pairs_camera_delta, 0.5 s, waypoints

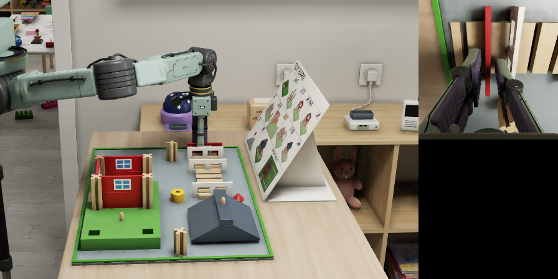R -27 6 2040, -2 93 37, 9 37 -92, 17. Base. Camera 815, 2 -93 -37

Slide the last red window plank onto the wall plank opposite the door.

position x=-1 y=+9 z=+4 rotation rx=+0.0 ry=+0.0 rz=-0.1 | base forward=+0 left=+0 turn_left=+0.0
